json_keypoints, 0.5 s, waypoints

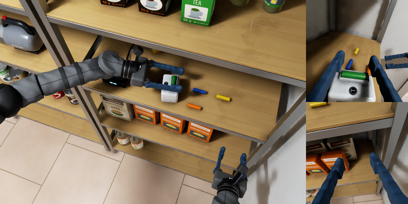R 668 -301 778, 84 20 -50, 23 -97 0, 57. L 751 -21 932, 43 -88 -21, -90 -44 0, 56. Camera 280 -268 1722, 39 30 -87, 55 -83 -4
{"right": {"points": [566.4, -325.8, 837.0, 658.7, -263.6, 777.6, 676.8, -338.9, 777.4]}, "left": {"points": [699.8, 84.9, 957.5, 717.0, -37.2, 932.5, 785.1, -4.1, 932.5]}}

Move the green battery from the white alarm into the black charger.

{"right": {"points": [566.5, -325.8, 837.1, 658.7, -263.6, 777.7, 676.8, -338.9, 777.5]}, "left": {"points": [700.1, 85.3, 944.7, 717.3, -36.8, 919.7, 785.4, -3.7, 919.7]}}
